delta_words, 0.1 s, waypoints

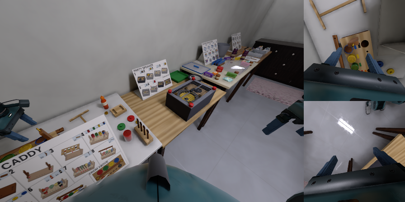R 474 323 193, 0 100 0, -100 0 4, 110. L -556 404 247, 2 100 8, 33 7 -94, 75. Base. Camera 607, 0 67 74, 100 0 0

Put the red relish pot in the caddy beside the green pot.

R right 0 L right 100 away 60 tipnear 2 cw 11 tipleft 8 B500500500
